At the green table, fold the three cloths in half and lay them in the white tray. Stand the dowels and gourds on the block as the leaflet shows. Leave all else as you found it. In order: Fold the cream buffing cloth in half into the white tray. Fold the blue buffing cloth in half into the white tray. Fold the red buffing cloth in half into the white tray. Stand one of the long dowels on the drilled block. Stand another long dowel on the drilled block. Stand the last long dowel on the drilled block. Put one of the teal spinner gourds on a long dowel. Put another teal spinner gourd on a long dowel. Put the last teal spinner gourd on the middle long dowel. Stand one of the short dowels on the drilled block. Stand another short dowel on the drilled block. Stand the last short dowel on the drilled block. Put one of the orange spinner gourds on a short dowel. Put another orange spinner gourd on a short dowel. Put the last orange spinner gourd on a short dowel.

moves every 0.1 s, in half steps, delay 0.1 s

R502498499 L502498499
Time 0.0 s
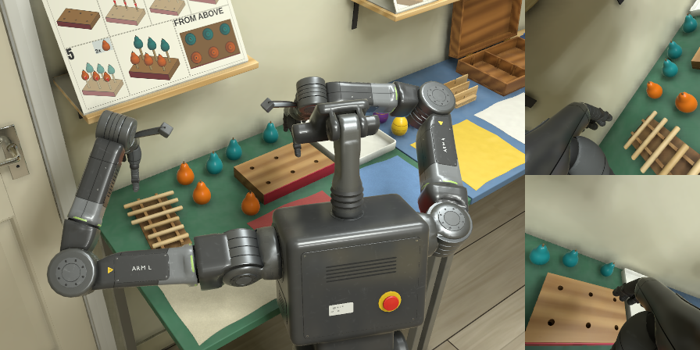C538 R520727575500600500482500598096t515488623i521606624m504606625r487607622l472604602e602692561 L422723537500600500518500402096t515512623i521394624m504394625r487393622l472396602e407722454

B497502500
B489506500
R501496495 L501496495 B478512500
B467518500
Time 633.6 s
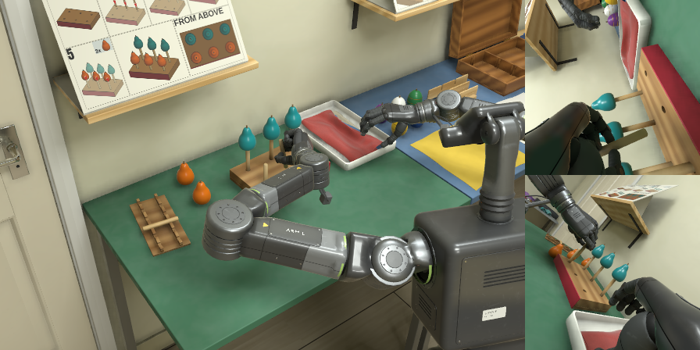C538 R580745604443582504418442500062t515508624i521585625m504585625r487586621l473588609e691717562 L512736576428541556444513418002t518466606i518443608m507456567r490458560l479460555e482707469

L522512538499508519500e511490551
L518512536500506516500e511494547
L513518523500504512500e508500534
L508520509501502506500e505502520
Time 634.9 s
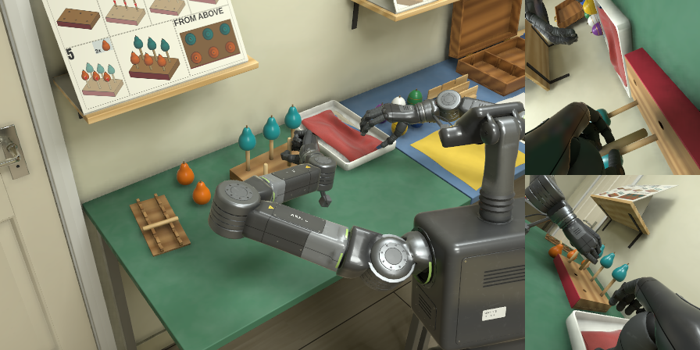C538 R580746605442582503418442500062t515508624i521585625m504585625r487586621l473588609e691717562 L516741585426531560438504422002t518466606i518443608m507456567r490458560l479460555e485705481

L502510499
L502512499499500503500
L502514499
L503512498
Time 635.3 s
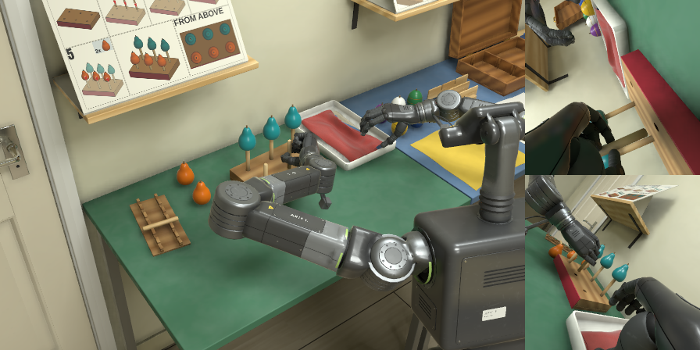C538 R580745604442582503418442500062t515508624i521585625m504585625r487586621l473588609e691717562 L516744585426530560438504422002t518466606i518443608m507456567r490458560l479460555e485706482

L503510498
L503506498
hold
L502498499
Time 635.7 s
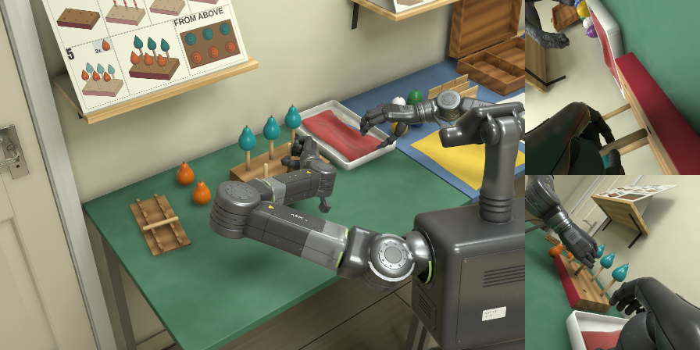C538 R580745604442582503418442500062t515508624i521585625m504585625r487586621l473588609e691717562 L516746584426530560438503422002t518466606i518443608m507456567r490458560l479460555e485706483

hold
L502498499
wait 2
L503498501
hold
L502498499
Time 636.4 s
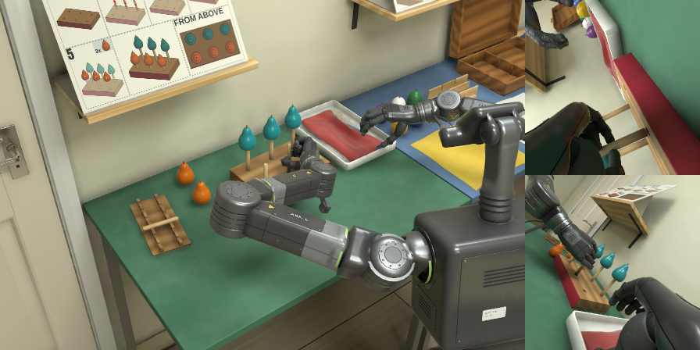C538 R580745604442582503418442500062t515508624i521585625m504585625r487586621l473588609e691717562 L516747585426530560438503422002t518466606i518443608m507456567r490458560l479460555e485706483

L502500499
hold
L502500499
L501500497
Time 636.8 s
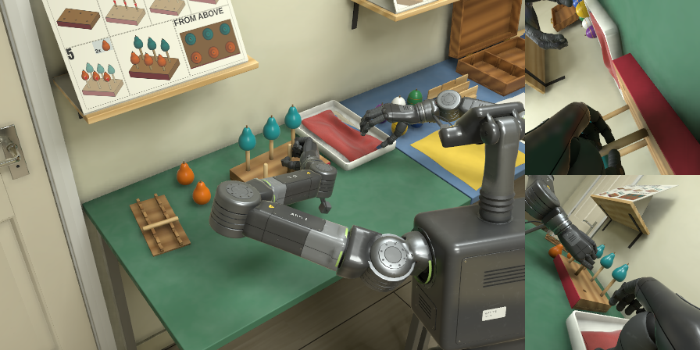C538 R580745604442582503418442500062t515508624i521585625m504585625r487586621l473588609e691717562 L516747585426530560438503422002t518466606i518443608m507456567r490458560l479460555e485707483

L501500497
L502500499
L502502499
L502502499
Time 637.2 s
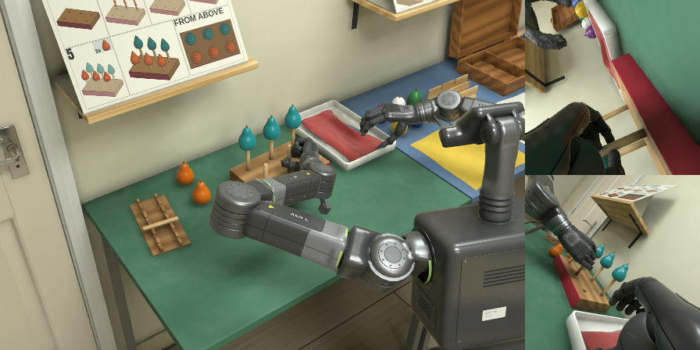C538 R580745604442582503418442500062t515508624i521585625m504585625r487586621l473588609e691717562 L516748585426530560438503422002t518466606i518443608m507456567r490458560l479460555e485707483

hold
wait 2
L503500498
L503502498
L502506496
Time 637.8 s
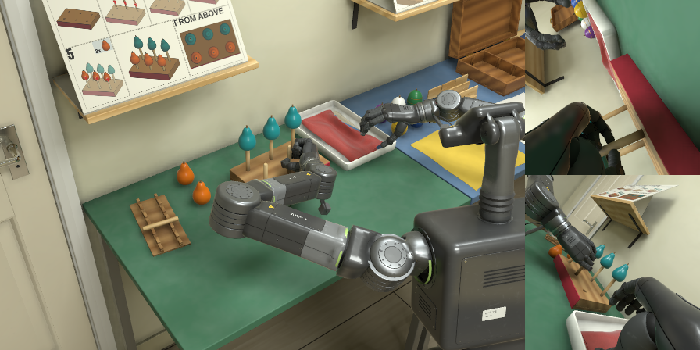C538 R580745604442582503418442500062t515508624i521585625m504585625r487586621l473588609e691717562 L516748585426530560438503422002t518466606i518443608m507456567r490458560l479460555e485707484

L501506497
L501506497
L502506499
L502508499e507492512
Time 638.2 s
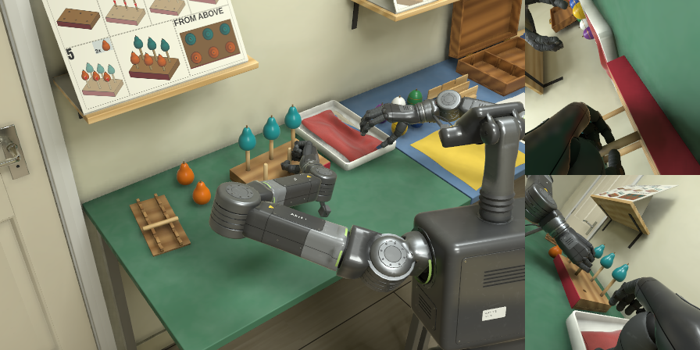C538 R580745604442582503418442500062t515508624i521585625m504585625r487586621l473588609e691717562 L516750585426530560438503422002t518466606i518443608m507456567r490458560l479460555e485708484

L502508499e507488512
L502504499501500502500
L502506499
L502502499
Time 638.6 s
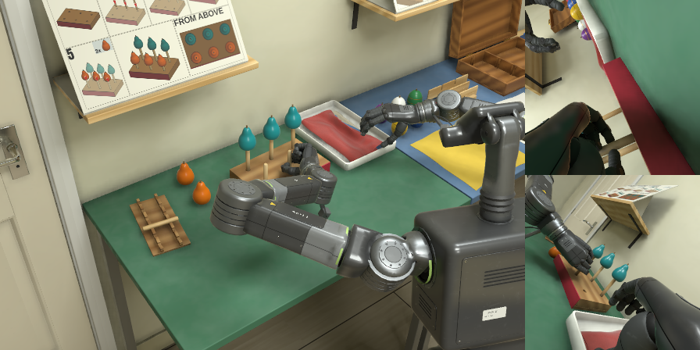C538 R580746604442582503418442500062t515508624i521585625m504585625r487586621l473588609e691717562 L516752585426530560438503422002t518466606i518443608m507456567r490458560l479460555e486706485

L501502497
hold
hold
hold
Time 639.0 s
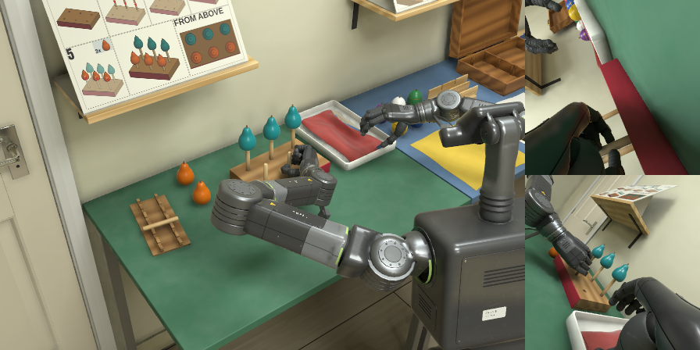C538 R580745604442582503418442500062t515508624i521585625m504585625r487586621l473588609e691717562 L516753585426529560438503422002t518466606i518443608m507456567r490458560l479460555e486707486

Lt500499499i500501499
Lt501500500i500501500
Lt500501500i500499500
Lt500502500i500498500
Lt500503500i500497500
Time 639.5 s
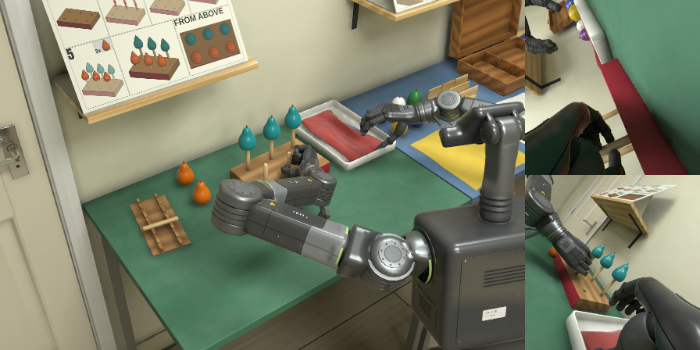C538 R580745604442582503418442500062t515508624i521585625m504585625r487586621l473588609e691717562 L516753585426529560438503422003t519467606i518442609m507456567r490458560l479460555e486707486

Lt500504500i500497500
Lt499506500i499492499m500501503r500500502l500500502
Lt499504500m500501505
Lt499502500i499495499m500500505
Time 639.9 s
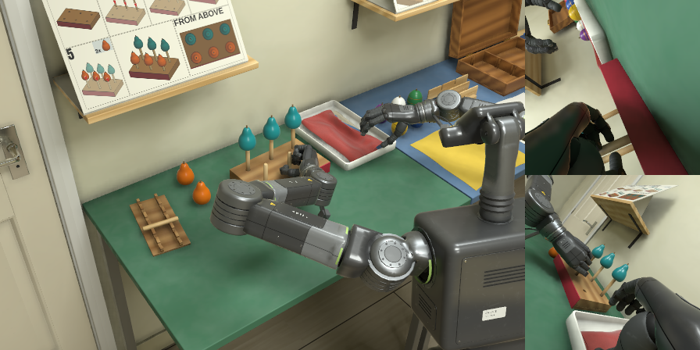C538 R580745604442582503418442500062t515508624i521585625m504585625r487586621l473588609e691717562 L516753585426529560438503422009t518471606i518438608m507456568r490458561l479460555e486707486

Lm500500504r500500502l500500502
Lr500500502
Lr500500502
Ll500500501
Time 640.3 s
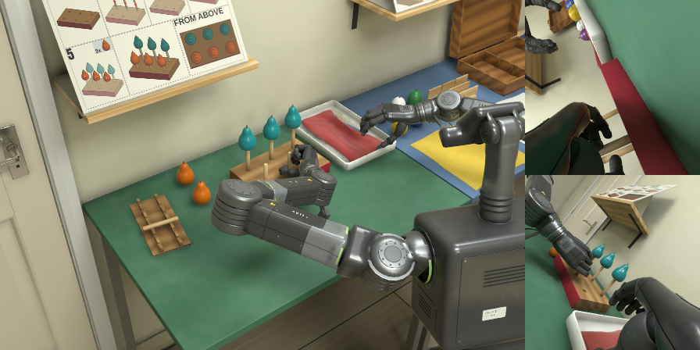C538 R580745604442582503418442500062t515508624i521585625m504585625r487586621l473588609e691717562 L516753585426529560438503422013t517473606i517433608m507457574r490458564l478460558e486707486

Lr500501501
hold
L503496498t500498500i500502500r500501502l501501501
L509488492t500497499i500502499r500501500l501501500
L517478486t500498500i500502500r500500501l501501501
L521462484501498497500
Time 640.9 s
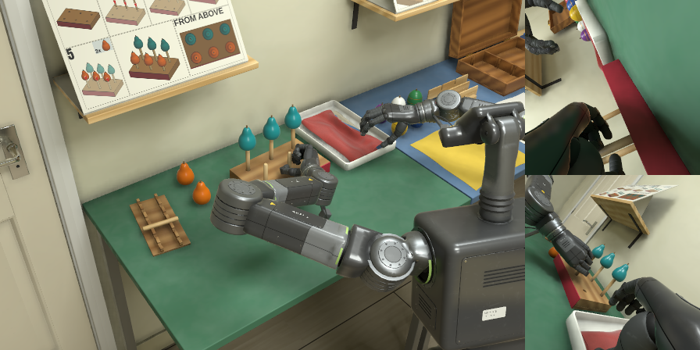C538 R580746605442582503418442500062t515508624i521585625m504585625r487586621l473588609e691717562 L517752584426529560438503422011t517471606i517434607m507457574r490460566l479461559e486707486

L521452484499498494500
L520442486498496492500t500499499i500502499r500500499l500500499
L515442487499494491500t500501500i500500501r500501500l500499500
L507452484499494487500t500501500i500500501r500501500
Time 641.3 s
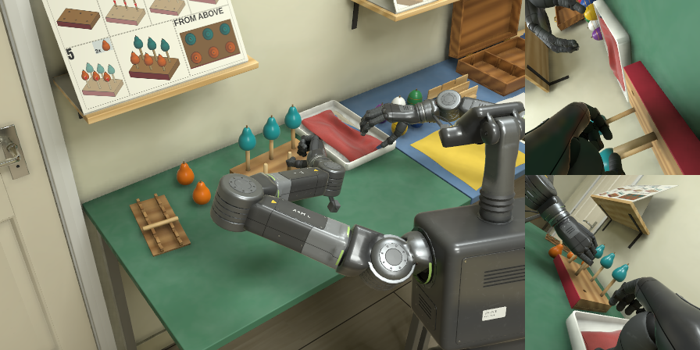C538 R580745604442582503418442500062t515508624i521585625m504585625r487586621l473588609e691717562 L521742581426533558440505420009t517470606i518436607m507457574r490460566l479461559e486702484

L495464480499492482500t500501501i500499501r500500501l500500501
L481472474500490479500
L468476468500490479500
L460482463500490479500
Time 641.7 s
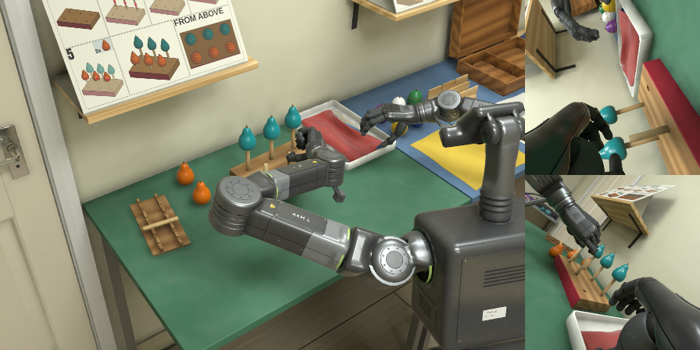C538 R580746604442582503418442500062t515508624i521585625m504585625r487586621l473588609e691717562 L519736576427543554446512417011t517471607i518435608m507457574r490460566l478461560e485700479

L457486462500490479500
L458490467499490478500
L461492472499492478500
L462496474500490479500
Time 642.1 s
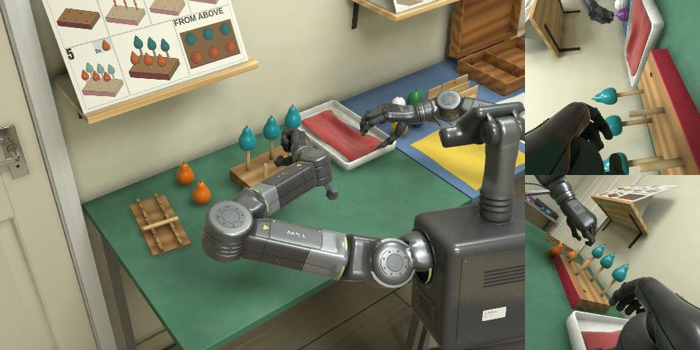C538 R580745604442582503418442500062t515508624i521585625m504585625r487586621l473588609e691717562 L510734569432554549454520413011t517471607i518435608m507457574r490460567l478461560e482705466

L460498475500490479500
L461498476498490480500
L459500477498490480500
L459502477500490479500
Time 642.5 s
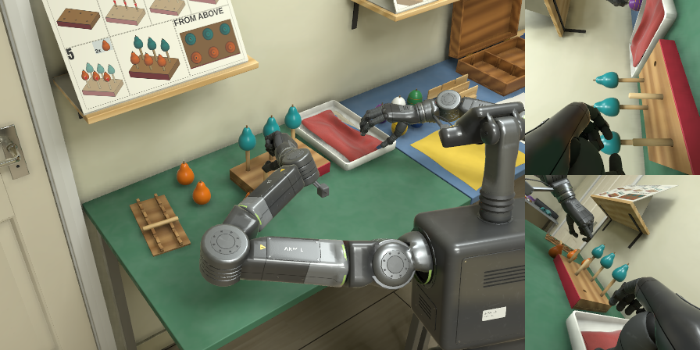C538 R580745604442582503418442500062t515508624i521585625m504585625r487586621l473588609e691717562 L502735564437564544463525410011t517471607i518435608m507457574r490460567l478461560e481712456

L458504478499490478500
L458504478500490479500
L455504478500490479500
L455506478498490480500
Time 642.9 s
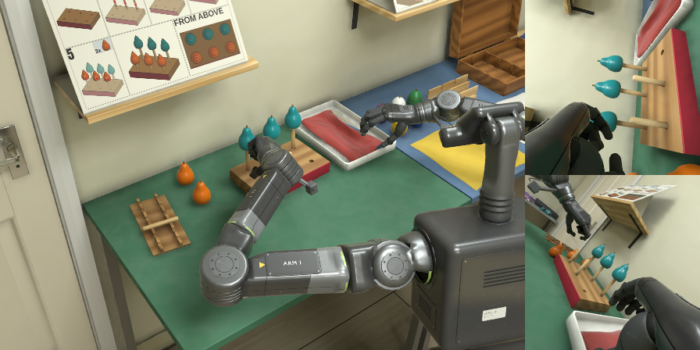C538 R580745604442582503418442500062t515508624i521585625m504585625r487586621l473588609e691717562 L493737560445574539474530408011t517471607i518435608m507457574r490460567l478461560e481719449

L456506479498490480500
L456508479499490478500
L457508481500490479500
L454508480500490479500e504518479
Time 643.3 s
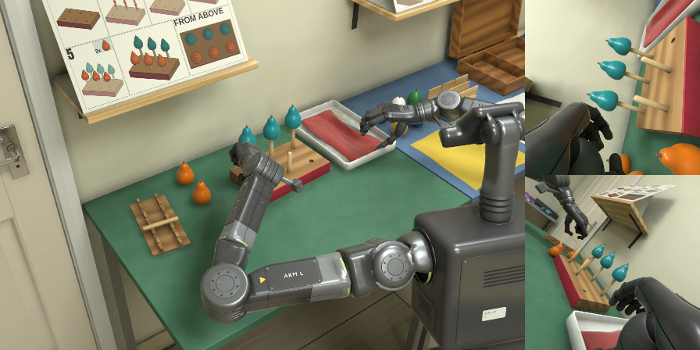C538 R580745604442582503418442500062t515508624i521585625m504585625r487586621l473588609e691717562 L484739555454582535485532406011t517471607i518435608m507457574r490460567l478461560e482726443

L454510480500490479500e505512481
L453512479497490479500
L454512480498490480500
L452512481500490479500
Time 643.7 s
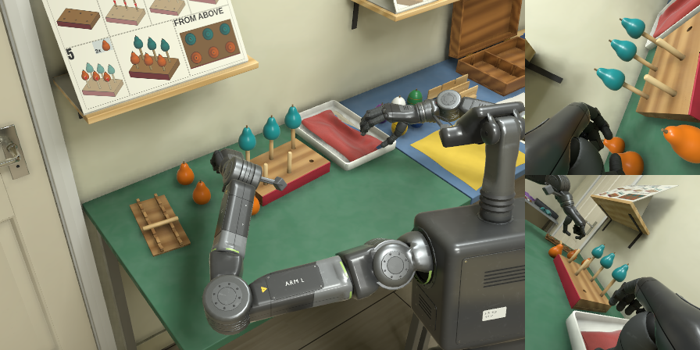C538 R580745604442582504418442500062t515508624i521585625m504585625r487586621l473588609e691717561 L474742551465588531497532405011t517471607i518435608m507457574r490460567l478461560e483729439

L452512481500490479500
L454510480500490479500
L454512480498490480500
L454512480497490479500
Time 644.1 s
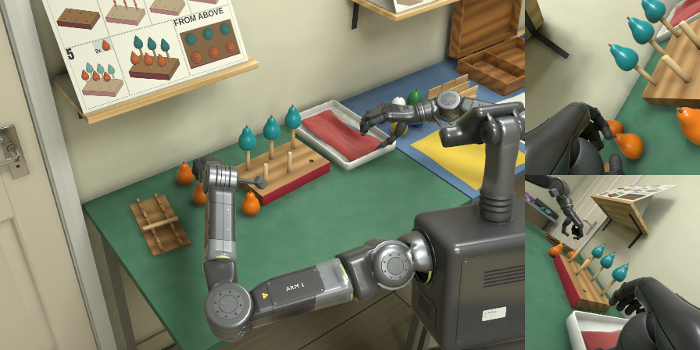C538 R580746604442582503418442500062t515508624i521585625m504585625r487586621l473588609e691717561 L464745548477593529508532405011t517471607i518435608m507457574r490460567l478461560e484732437

L454512480499492478500
L454512480500490479500
L454512480500490479500
L455510482498490480500
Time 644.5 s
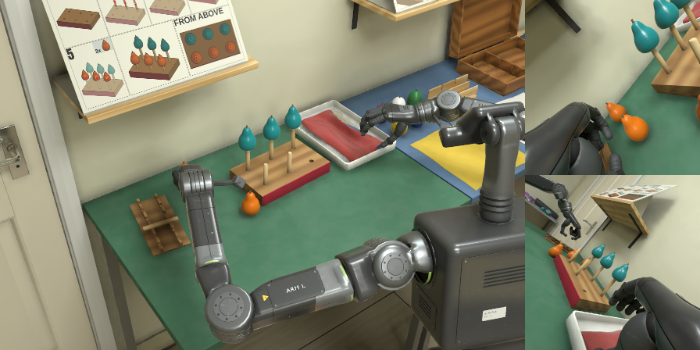C538 R580745604442582503418442500062t515508624i521585625m504585625r487586621l473588609e691717561 L455749544490596527519528406011t517471607i518435608m507457574r490460567l478461560e484733437

L454510480498490480500
L453510479500490479500
L453510479500490479500
L450510478500490479500
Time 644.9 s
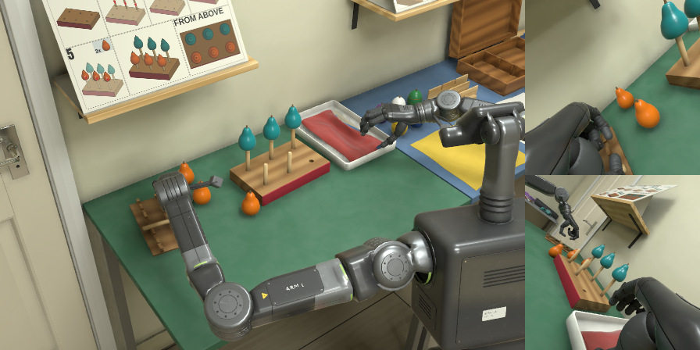C538 R580745604442582504418442500062t515508624i521585625m504585625r487586621l473588609e691717561 L445752540503597526530524408011t517471607i518435608m507457574r490460567l478461560e484733438

L450510478498490480500
L453512479498490480500
L460514482498492480500
L468526484500492484500
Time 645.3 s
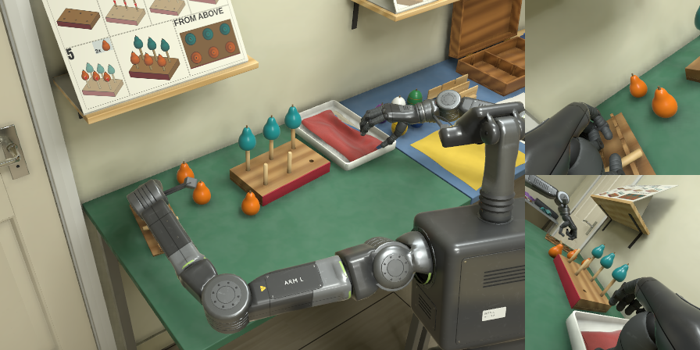C538 R580745604442582504418442500062t515508624i521585625m504585625r487586621l473588609e691717561 L436755536515596525539518410011t517471607i518435608m507457574r490460567l478461560e483730440

L480534489499494491500
L492534493
L498526497
L502514499
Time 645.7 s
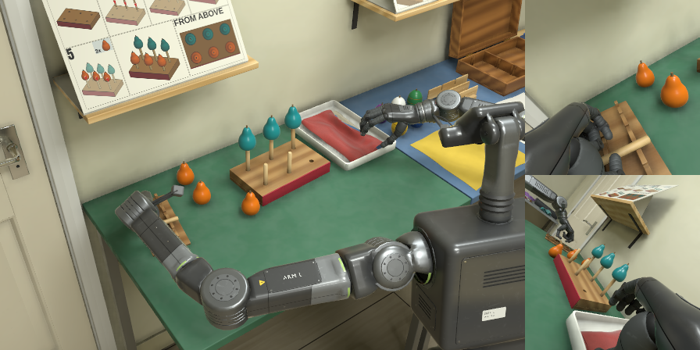C538 R580746604442582503418442500062t515508624i521585625m504585625r487586621l473588609e691717561 L431762534520595525543515411011t517471607i518435608m507457574r490460567l478461560e482728442

hold
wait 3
L503498498
L503500498502500499500
L503502498
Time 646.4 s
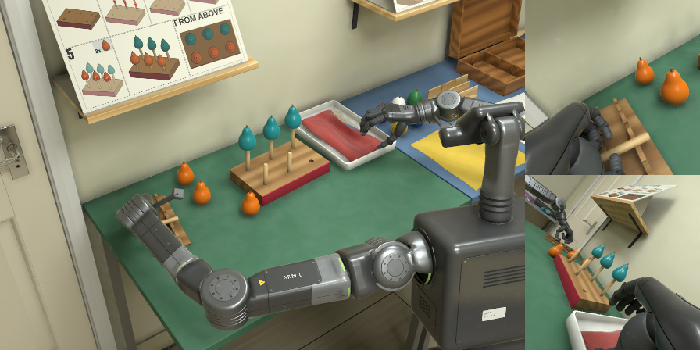C538 R580745604442582503418442500062t515508624i521585625m504585625r487586621l473588609e691717561 L431763534520595525543515411011t517471607i518435608m507457574r490460567l478461560e482729442

L503504498
L503506498
L503506498
L503506498
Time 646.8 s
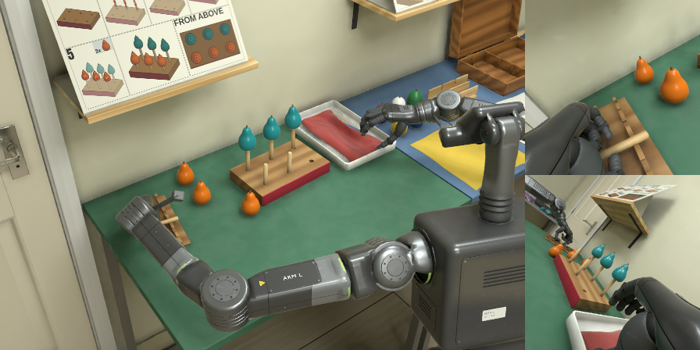C538 R580745604442582503418442500062t515508624i521585625m504585625r487586621l473588609e691717561 L432765534521594526543515411011t517471607i518435608m507457574r490460567l478461560e482729442

L502506499
L502504499
L502500499
hold
